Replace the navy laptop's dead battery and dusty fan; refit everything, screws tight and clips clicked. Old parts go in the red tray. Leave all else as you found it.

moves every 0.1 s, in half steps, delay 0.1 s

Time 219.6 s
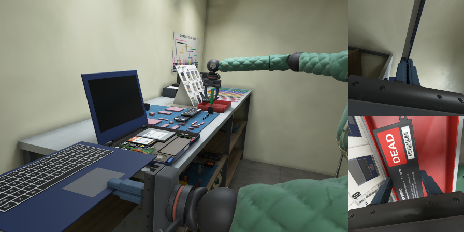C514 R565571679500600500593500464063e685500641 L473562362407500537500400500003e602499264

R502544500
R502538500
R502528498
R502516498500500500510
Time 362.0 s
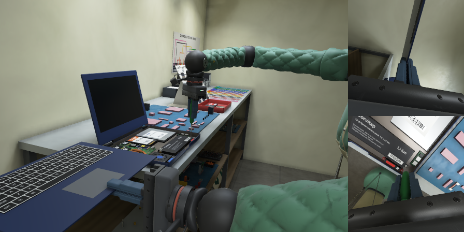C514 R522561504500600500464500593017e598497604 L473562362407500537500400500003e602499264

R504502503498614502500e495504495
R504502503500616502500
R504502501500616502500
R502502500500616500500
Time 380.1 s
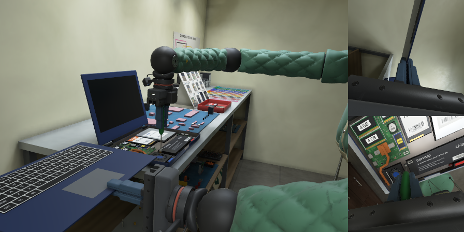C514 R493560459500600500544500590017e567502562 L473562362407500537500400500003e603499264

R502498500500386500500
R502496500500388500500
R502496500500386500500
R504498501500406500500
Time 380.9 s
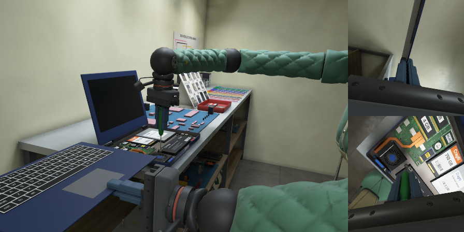C514 R493560459500600500433500574017e567503561 L473562362407500537500400500003e603499264

R504502503500612500500
R504502503500616500500
R504502503500616500500
R504502501500614500500
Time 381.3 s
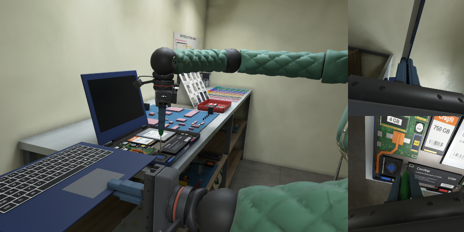C514 R493560459500600500501500600017e567503562 L473562362407500537500400500003e603499264

R504502501500614500500e494502489
R504500501500616498500
R504500501500614500500
R506500501500612500500
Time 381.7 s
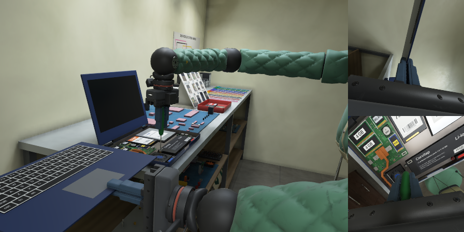C514 R493560459500600500573500568017e567502562 L473562362407500537500400500003e603499264

R506500501500616500500
R504500501498616500500
R504500499498614500500
R504500499500616500500
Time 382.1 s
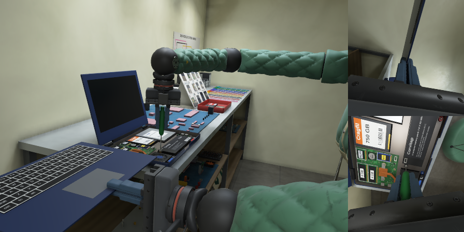C514 R493560459500600500600500496017e568502562 L473562362407500537500400500003e603499264

R504500499500614500500
R504500499500612500500
R504500499498616500500
R504500499498616500500
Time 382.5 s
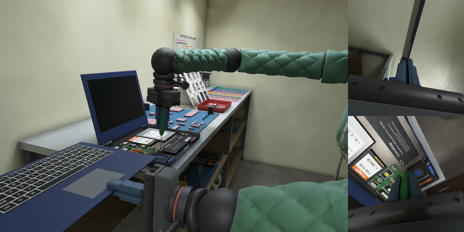C514 R493560459500600500566500425017e568502562 L473562362407500537500400500003e603499264

R502500498498614500500
R502500498500614500500
R502500498500616500500
R502500498500616502500
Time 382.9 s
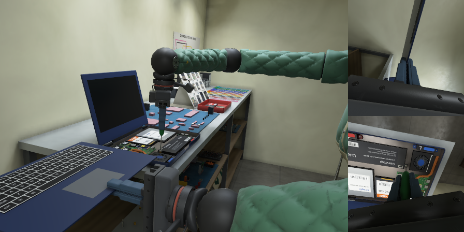C514 R493561459500600500491500400017e568502562 L473562362407500537500400500003e603499264

R502500498500616502500e496500489
R502500500500616502500
R500500500500616500500
R500500500500616500500
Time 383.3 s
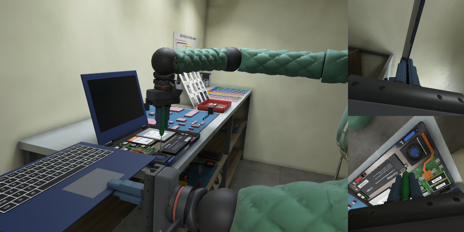C514 R493561459500600501422500437017e567501562 L473562362407500537500400500003e603499264

R502500500500614502500
R502500500500614502500
R502500502498578502500
R502500502500534500500
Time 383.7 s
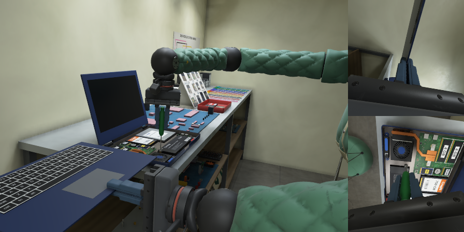C514 R493561459500600501401500514017e567501561 L473562362407500537500400500003e603499264

hold
R502500500
hold
R502496500
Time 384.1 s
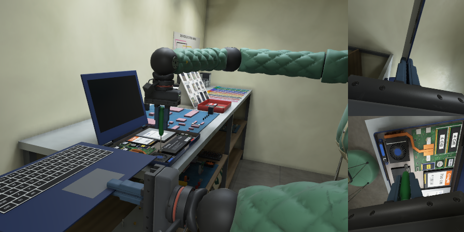C514 R493561459500600501404500528017e567501561 L473562362407500537500400500003e603499264

R502492502498498502500
R504490501498466502500
R504492501500422500500
R504494501500394500500
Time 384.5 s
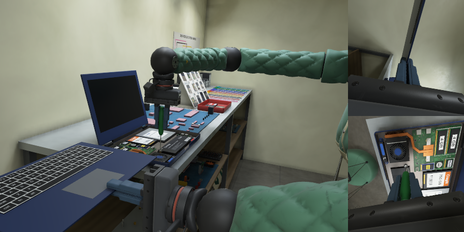C514 R493560459500600500402500519017e567501562 L473562362407500537500400500003e603499264

R504496501500388500500
R504496501500388500500
R504496501500388500500
R504496501500386502500
